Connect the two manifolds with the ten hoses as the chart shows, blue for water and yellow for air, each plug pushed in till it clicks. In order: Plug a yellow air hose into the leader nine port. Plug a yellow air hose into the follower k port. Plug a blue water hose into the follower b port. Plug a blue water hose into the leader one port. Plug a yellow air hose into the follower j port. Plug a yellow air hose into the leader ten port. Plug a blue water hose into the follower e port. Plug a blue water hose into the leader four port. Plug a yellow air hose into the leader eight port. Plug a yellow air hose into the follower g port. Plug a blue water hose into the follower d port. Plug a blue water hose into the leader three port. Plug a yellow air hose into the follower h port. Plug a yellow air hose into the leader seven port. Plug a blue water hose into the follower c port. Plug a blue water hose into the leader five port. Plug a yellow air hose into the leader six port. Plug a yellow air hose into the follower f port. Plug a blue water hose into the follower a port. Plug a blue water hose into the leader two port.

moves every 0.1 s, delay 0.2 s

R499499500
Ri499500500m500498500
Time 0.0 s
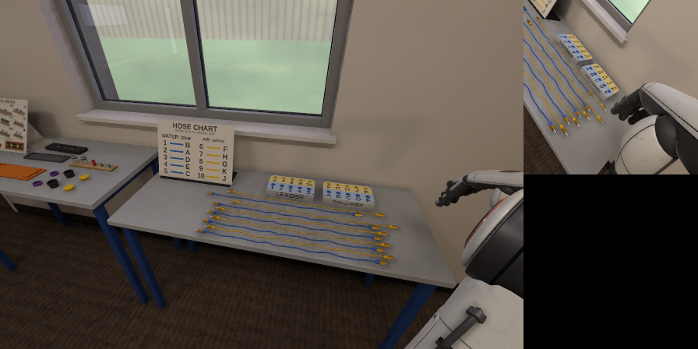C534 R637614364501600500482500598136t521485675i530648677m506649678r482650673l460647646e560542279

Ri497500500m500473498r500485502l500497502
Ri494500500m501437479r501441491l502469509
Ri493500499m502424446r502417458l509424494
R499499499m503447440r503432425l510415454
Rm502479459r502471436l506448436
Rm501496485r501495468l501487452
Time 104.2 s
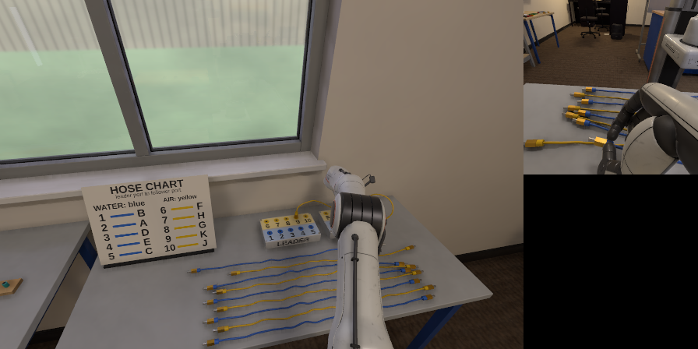C534 R607680400553585498495500400000t525551655i526578658m510563590r486558581l469559573e549590342

Rr500502499
hold
R499496499
R499487500499499500500
R498480501499496500500
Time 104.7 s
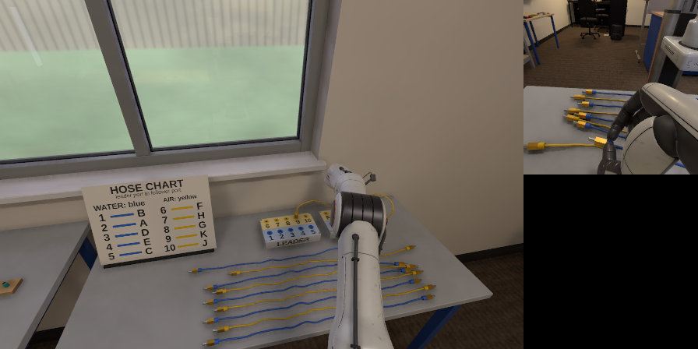C534 R607679400553585497494500400000t525551655i526578658m510564589r486561579l469560572e549590341

R498481501497490500500
R498485501494486500500
R498488501493484501500
R497489501493484501500
R498489500493484500500
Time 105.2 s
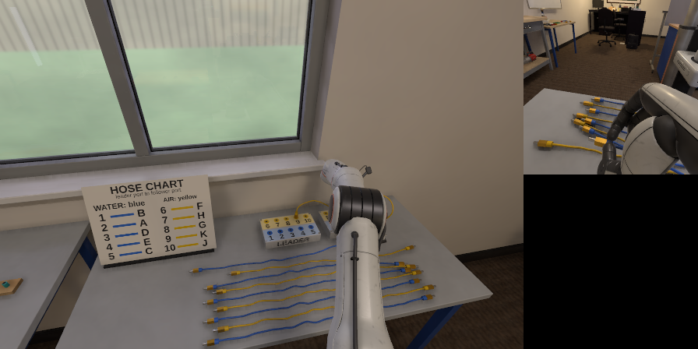C534 R606670401552585500511494401000t525551655i526578658m510564589r486561579l469560572e546584339

R498490501493484500500
R497490501493484500500
R497491501493484501500
R498491502493485501500
R498491502492485500500
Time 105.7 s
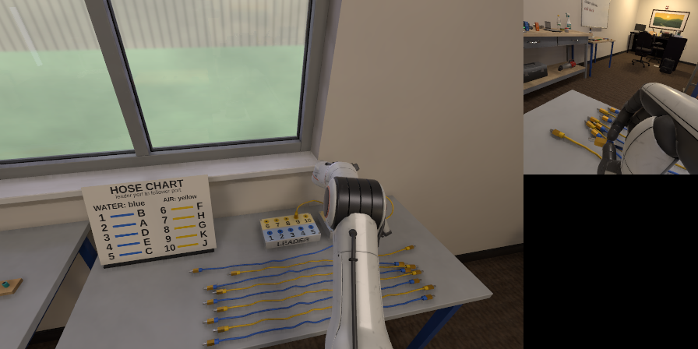C534 R605666402550586505539482410000t525551656i526578658m510564589r486561579l469560572e542575335

R497492502492484500500
R497492502492484500500
R497492503492485500500
R497492503492485500500
R497493503491485500500
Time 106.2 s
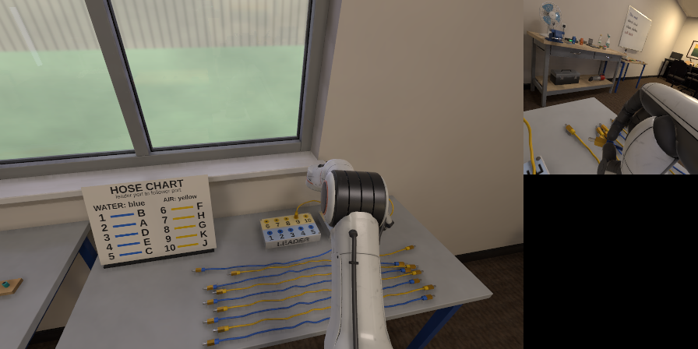C534 R603661404547588506566469432000t525551656i526578658m510564589r486561579l469560572e539568330

R497493503491485500500
R496494504492485499500
R496494504492484499500
R496495504491485499500
R496495504491485499500
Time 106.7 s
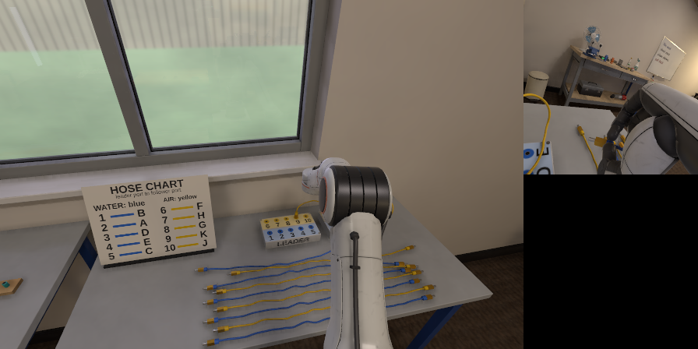C534 R601658407546589505582459460000t525551656i526578658m510564589r486561579l469560572e536562325

R496495505491485499500
R496495505491485499500
R496496505491485499500
R496496505491485499500
R496496505491486498500
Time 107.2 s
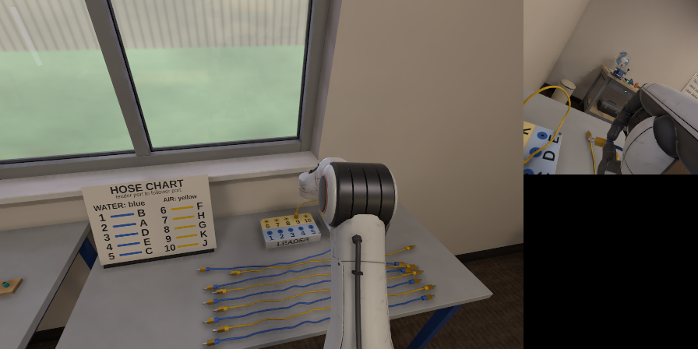C534 R599656410547588502588453493000t525551656i526578658m510564589r486561579l469560572e535558321

R495497505491486498500
R495497506491485498500
R495497505490485498500
R495496506491485497500
R495497505491486497500
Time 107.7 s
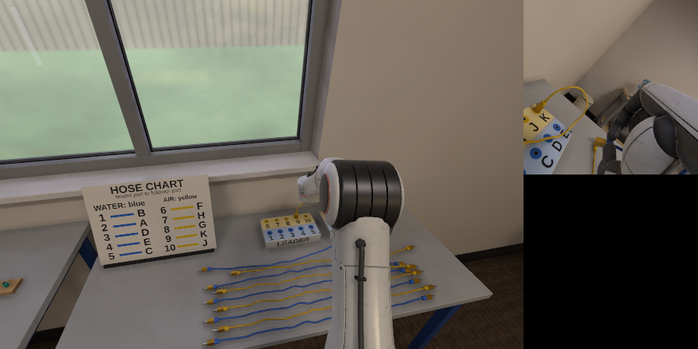C534 R597655413550586498583452527000t525551656i526578658m510564589r486561579l469560572e534555317

R495498505491486497500
R495498506491485497500
R495497506491485497500
R495497506490486497500
R495497506490486496500
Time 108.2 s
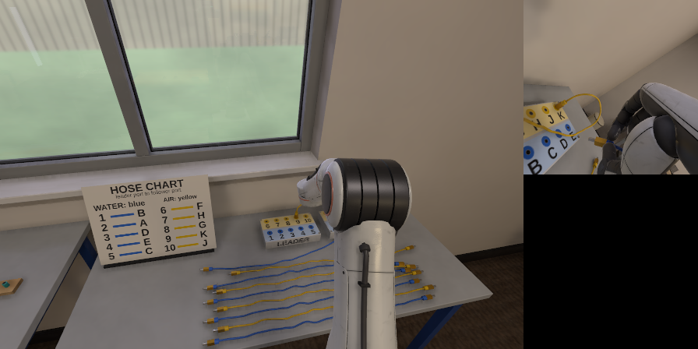C534 R595653417557582497569455557000t525551656i526578658m510564589r486561579l469560572e534552313

R495497506491486496500
R495498506491486496500
R495498506491486495500
R494497507492485495500
R494497507491485495500
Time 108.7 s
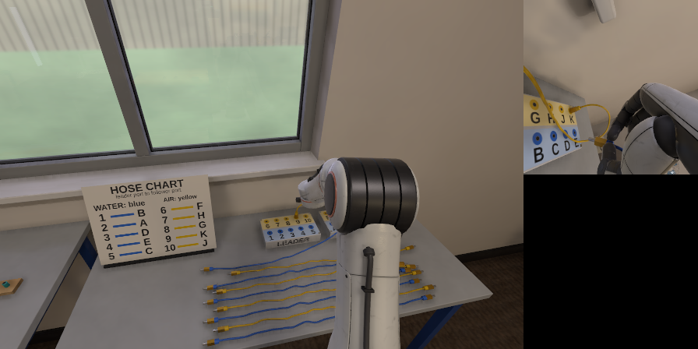C534 R592652421564576497547463580000t525551656i526578658m510564589r486561579l469560572e534550311

R494497506491486495500
R494498507492486495500
R493498507492486494500t503524486i505479487
R493497507492486494500
R492497508492486494500t503524487i505478486
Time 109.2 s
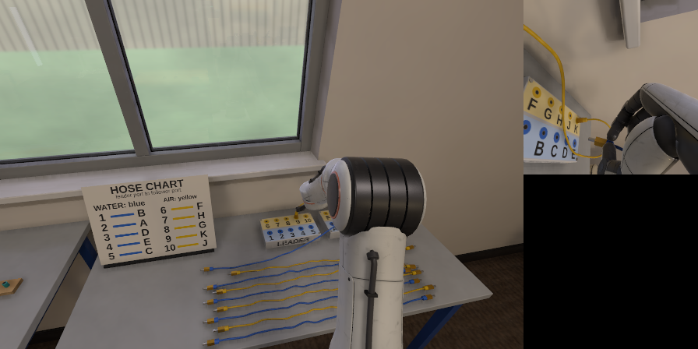C534 R589651425573569503519475595000t525551656i526578658m510564589r486561579l469560572e534549309

R493498508492486494500
R493500509492486493500
R493503508492487494500
R494509506494491496500
R496513503498495499500
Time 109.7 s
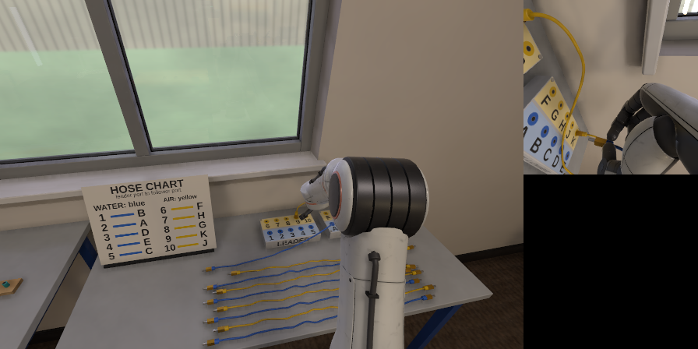C534 R586650430579560512494489599000t525551656i526578658m510564589r486561579l469560572e535548308

R498509501500498500500
hold
hold
hold
hold
R500509498498500500500
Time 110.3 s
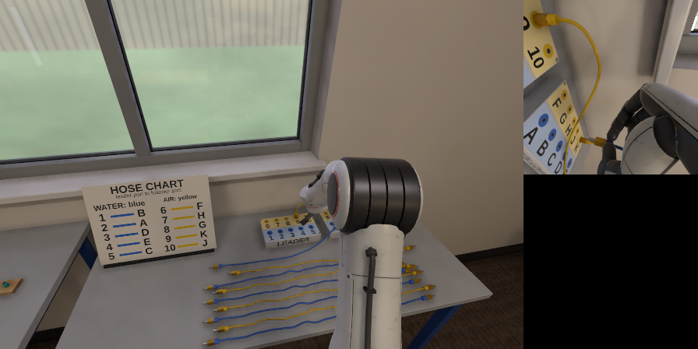C534 R584655433580558515485495599000t525551656i526578658m510564589r486561579l469560572e535550310

R500520497497500499500
R499524497497500499500
R499523497497500499500
R500523497498500499500
R500522498
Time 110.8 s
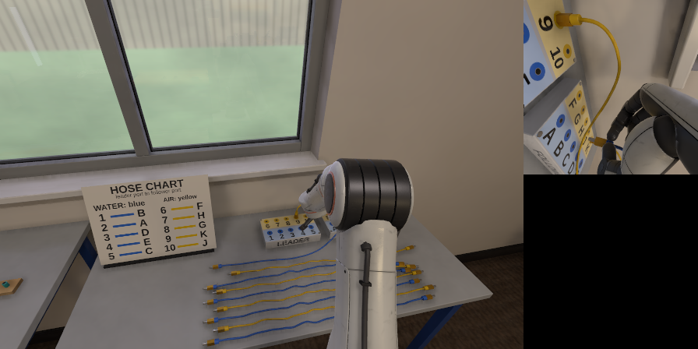C534 R584663432581558513485499599000t525551656i526578658m510564589r486561579l469560572e535552314

R500516499
R500509499
R500506499
R500505498
hold
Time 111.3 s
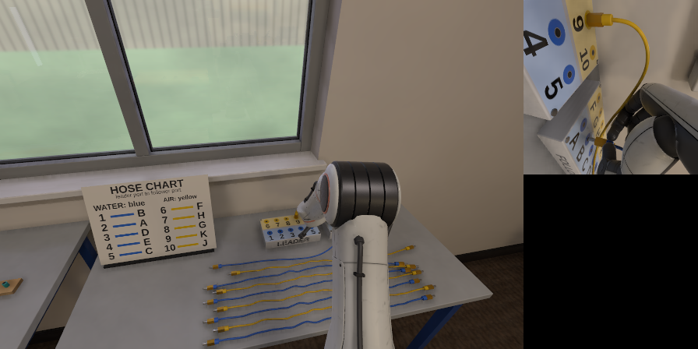C534 R584672431581557512485501599000t525551656i526578658m510564589r486561579l469560572e535557319

hold
hold
R500503499501500499500
R500506498
R499508497501499499500
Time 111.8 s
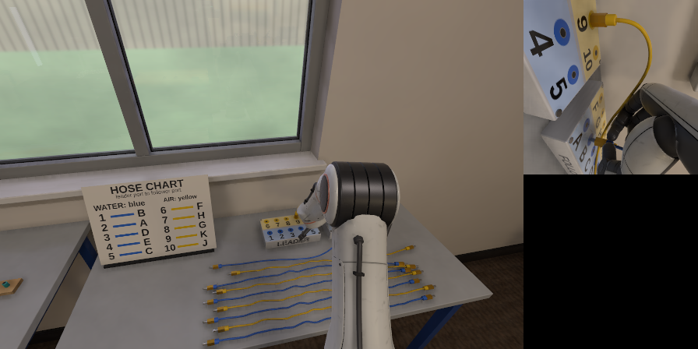C534 R584673431581557512485500599000t524551656i526578658m510564589r486561579l469560572e535557320

R499510497501500499500
R499509497501500499500
R499511497
R499512496501500498500
R500512495501500498500
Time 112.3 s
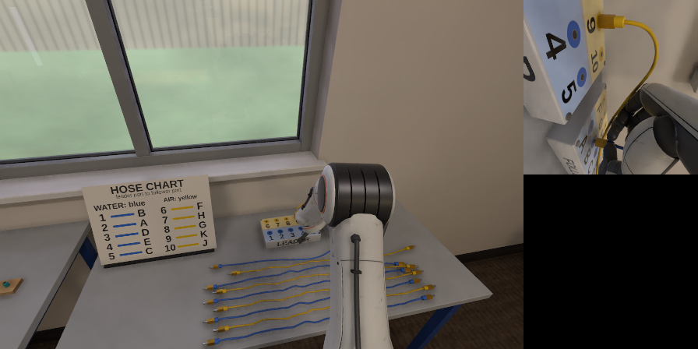C534 R583675432582555515484497599000t522551656i526578658m510564589r486561579l469560572e535559322

R501512496498500500500
R502512497495500502500
R502512498494500504500
R503511497496500505500
R503508497498500502500
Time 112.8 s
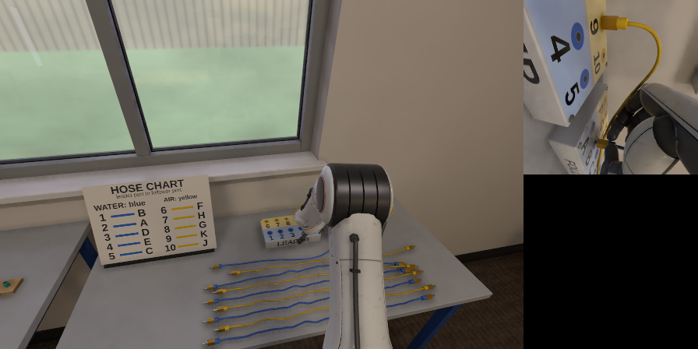C534 R583676432583554514484498599000t520551656i526578658m510564589r486561579l469560572e535559323

R502504497500500499500
R502501497
R503498498500500499500
R502497499
hold
